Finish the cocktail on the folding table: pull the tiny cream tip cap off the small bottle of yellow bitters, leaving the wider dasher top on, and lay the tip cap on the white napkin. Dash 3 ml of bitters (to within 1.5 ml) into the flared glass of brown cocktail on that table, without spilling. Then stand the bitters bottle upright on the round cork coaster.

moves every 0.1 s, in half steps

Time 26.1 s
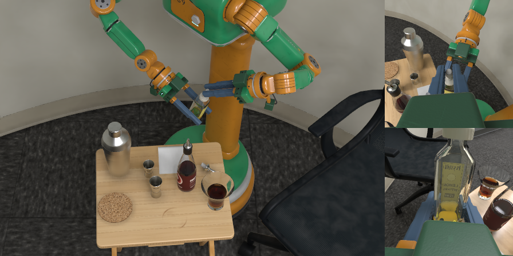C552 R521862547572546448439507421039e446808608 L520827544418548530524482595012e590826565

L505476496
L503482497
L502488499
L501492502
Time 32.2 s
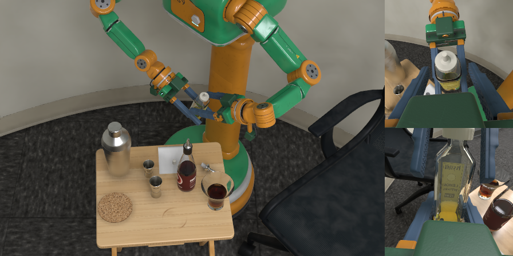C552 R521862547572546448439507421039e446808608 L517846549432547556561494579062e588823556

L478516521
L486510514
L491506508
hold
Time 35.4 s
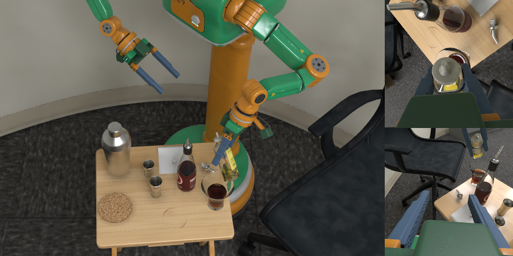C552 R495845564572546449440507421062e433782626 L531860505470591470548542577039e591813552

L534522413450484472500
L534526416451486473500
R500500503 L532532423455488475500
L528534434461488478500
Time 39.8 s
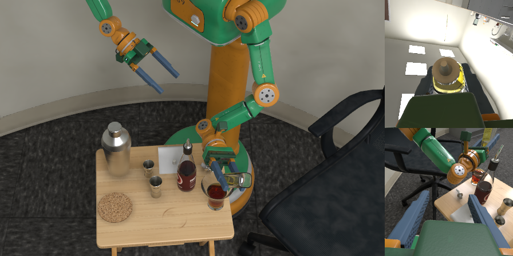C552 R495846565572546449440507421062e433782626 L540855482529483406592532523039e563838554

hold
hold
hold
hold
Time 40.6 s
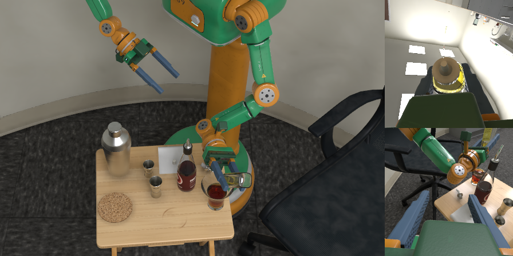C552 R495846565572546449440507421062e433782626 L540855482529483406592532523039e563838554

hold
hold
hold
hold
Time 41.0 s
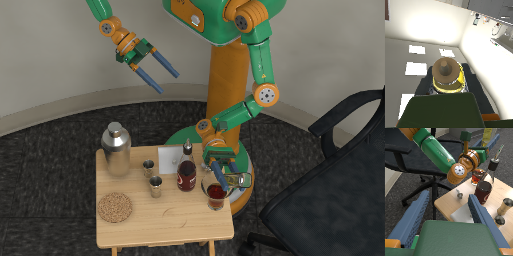C552 R495846565572546449440507421062e433782626 L540855482529483406592532523039e563838554

hold
hold
hold
hold
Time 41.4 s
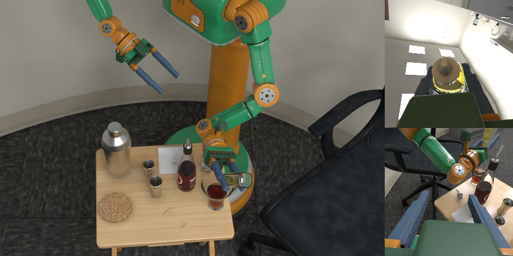C552 R495846565572546449440507421062e433782626 L540855482529483406592532523039e563838554

hold
hold
hold
hold
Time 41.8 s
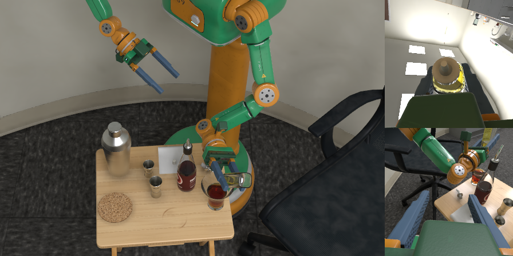C552 R495846565572546449440507421062e433782626 L540855482529483406592532523039e563838554

hold
hold
hold
hold
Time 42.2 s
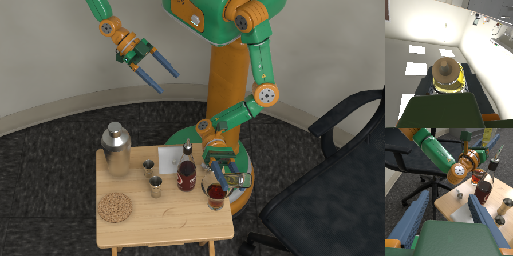C552 R495846565572546449440507421062e433782626 L540855482529483406592532523039e563838554

hold
hold
hold
L502504499505502506500
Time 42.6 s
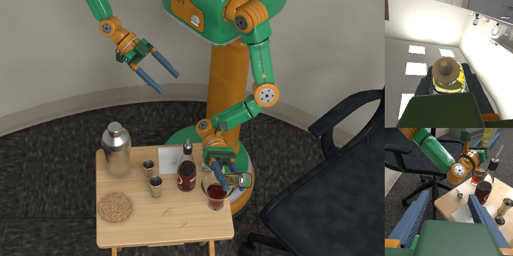C552 R495846565572546449440507421062e433782626 L540855482529483406592532523039e563838554

L505510496514502514500
L508518494525502523500
L509526489534504531500
L509528489538504536500
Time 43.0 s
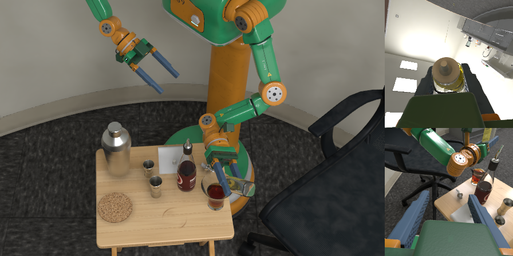C552 R495846565573546449440507421062e433782626 L542859480528506404586543528039e569835553

L506530492538504539500
L503528497538504539500
L500528500539502540500
L497528503539502540500
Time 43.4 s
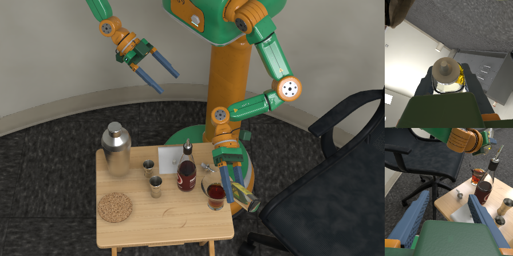C552 R495846565573546449440507421062e433782626 L543866478518542411571557541039e577829551

L492524506539500540500
L480514507535496538500
L463502503531492539500e495486478
L439490496525486539500e468504475
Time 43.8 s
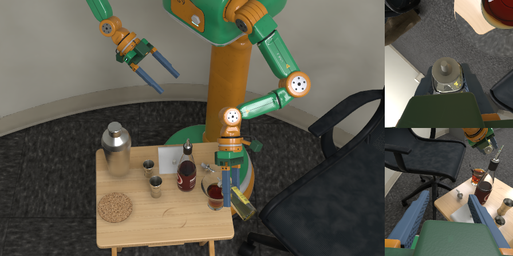C552 R495846565572546449440507421062e433782626 L538870478503567426550563560039e580823547

L417482492521480540500
L403482490519478541500
L395486494519478541500
L391488495519476541500
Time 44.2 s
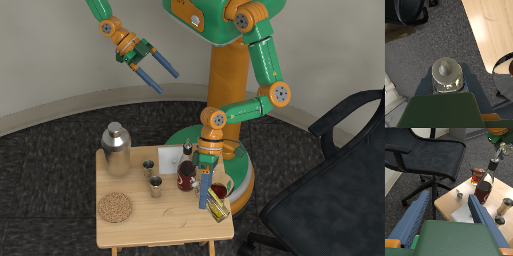C552 R495846565572546449439507421062e433782626 L518867476492578438519562576039e564828542

L388494498519476544500
L388498500519476544500
L390502504521476543500
L390506509521476543500
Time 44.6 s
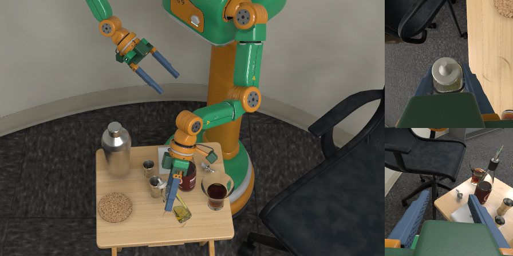C552 R495846565572546449440507421062e433782626 L493867475476582449485549586039e544829540

L391512513519474544500
L393518522519474544500
L397526530519476541500
L407536542521476540500
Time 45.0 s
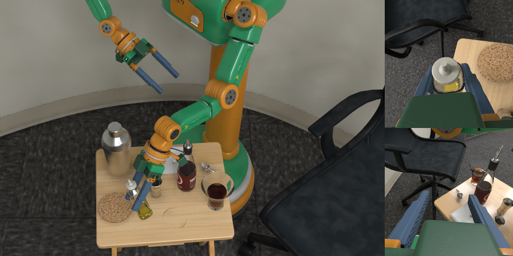C552 R495846565572546449440507421062e433782626 L469871478459579455455526586039e530827543

L419544553519478539500
L439548554514482532500
L459548550512486524500
L477540538507492515500
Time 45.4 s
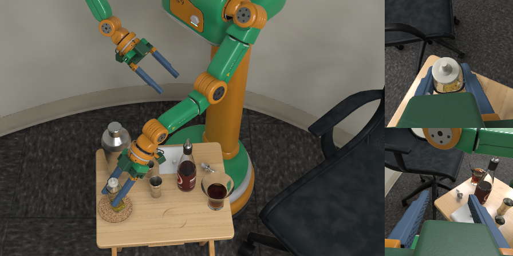C552 R495846565572546449440507421062e433782626 L455881489447573457440503580039e524829550

L491530523
L499520511501500502500
L502510506
hold
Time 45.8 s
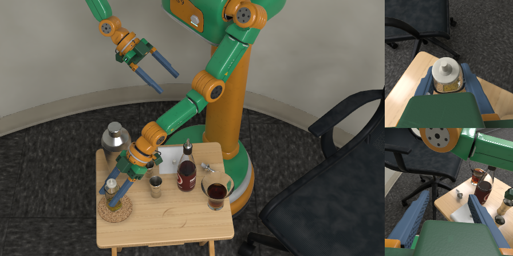C552 R495846565573546449440507421062e433782626 L453886491445572457438500579039e523830551

L503500503
hold
hold
hold
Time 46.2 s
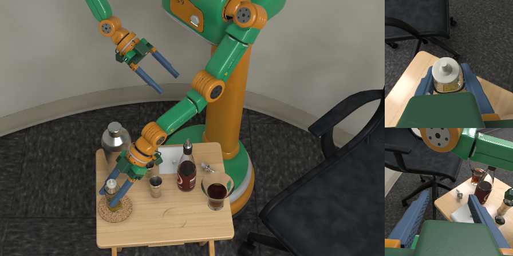C552 R495846565573546449440507421062e433782626 L453886491445572457439500579039e522829551

hold
L505496503
hold
hold
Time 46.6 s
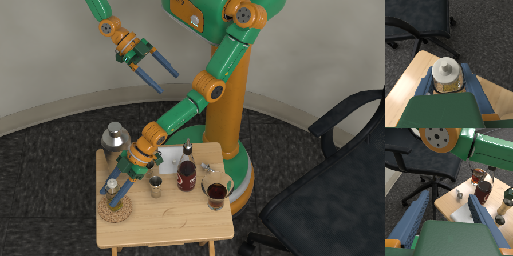C552 R495846565573546449440507421062e433782626 L454886491445572457439500579039e523830551

hold
L501498502
L501502502500500500523
hold
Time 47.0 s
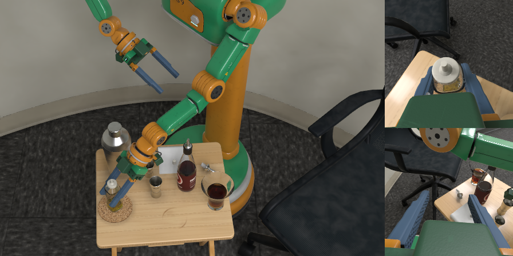C552 R495846565573546449440507421062e433782626 L453886491445572457439500579045e523829551

hold
hold
L504496505
L509486508
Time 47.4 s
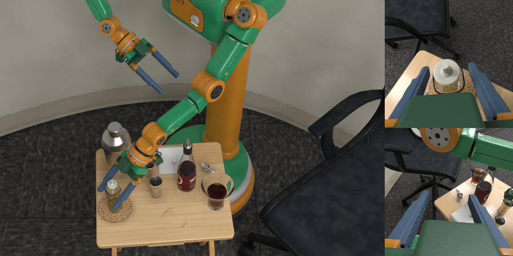C552 R495846565573546449440507421062e433782626 L454886491445572457439500579062e523830551

L515474511
L523456518
L529442522
L532438525
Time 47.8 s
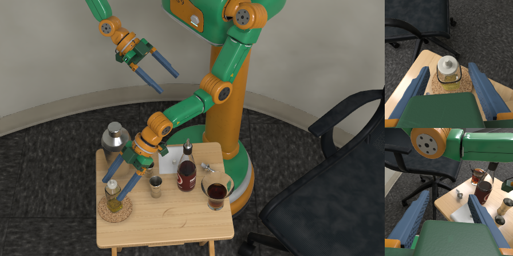C552 R495846565573546449440507421062e433782626 L458877495445572457439500579062e529836555

L531440524
L524452519
L516468513
L508484506
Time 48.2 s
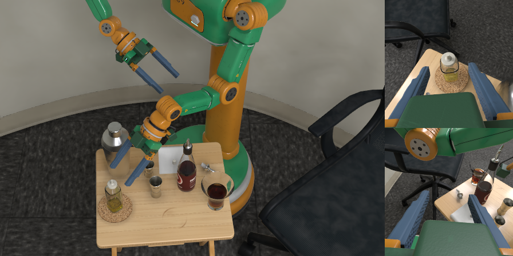C552 R495846565573546449440507421062e433782626 L463867499445572457439500579062e533838556

hold
hold
L501498502
hold
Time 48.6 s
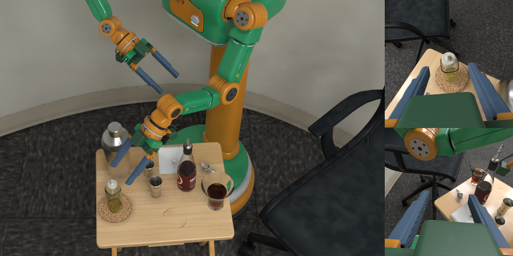C552 R495846565573546449440507421062e433782626 L463866499445572457439500579062e534838556

hold
hold
hold
hold
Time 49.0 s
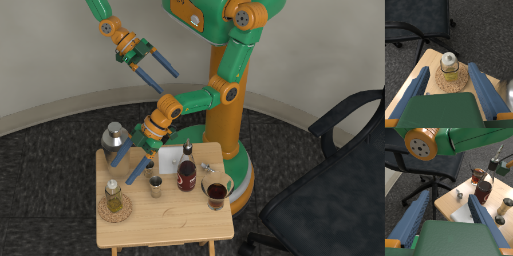C552 R495846565573546449440507421062e433782626 L463866499445572457439500579062e534838556

hold
hold
hold
hold
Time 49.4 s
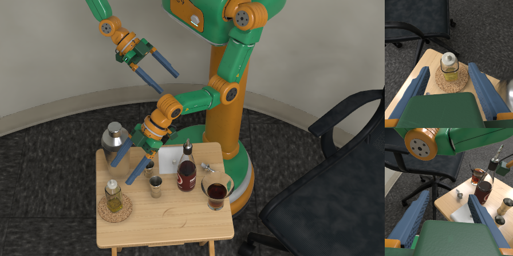C552 R495846565573546449440507421062e433782626 L463866499445572457439500579062e534838556

hold
hold
hold
hold
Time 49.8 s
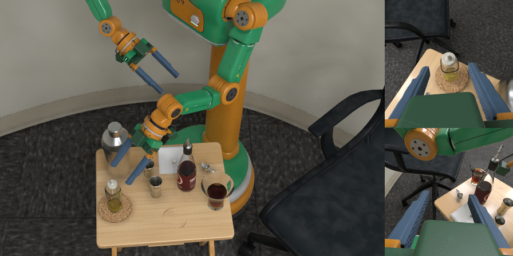C552 R495846565573546449440507421062e433782626 L463866499445572457439500579062e534838556

done
